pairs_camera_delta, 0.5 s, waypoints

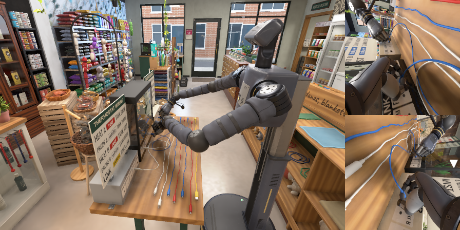R -98 27 1402, -66 66 37, -11 41 -91, 0, tips 18 35 106, 19 57 108, 7 43 67, -9 40 60, -21 39 54. L -128 134 1165, -65 66 38, -12 41 -91, 0, tips 18 -36 106, 19 -58 108, 7 -43 67, -10 -40 59, -21 -40 54. Base. Camera 1526, 0 -91 -41

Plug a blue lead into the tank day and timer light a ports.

R: position x=-7 y=-2 z=+0 rotation rx=+0.0 ry=+0.0 rz=+0.1 grip=-1 thumb thumb_x=+3 thumb_y=+21 thumb_z=-14 index index_x=+4 index_y=-20 index_z=-14 middle middle_x=+0 middle_y=+1 middle_z=-4 ring ring_x=-1 ring_y=+1 ring_z=-3 little little_x=+0 little_y=+1 little_z=-2 | L: position x=-8 y=+0 z=+0 rotation rx=+0.0 ry=-0.3 rz=+0.1 thumb thumb_x=+3 thumb_y=-21 thumb_z=-13 index index_x=+4 index_y=+21 index_z=-15 middle middle_x=+0 middle_y=-1 middle_z=-4 ring ring_x=+0 ring_y=-1 ring_z=-2 little little_x=+0 little_y=-1 little_z=-2
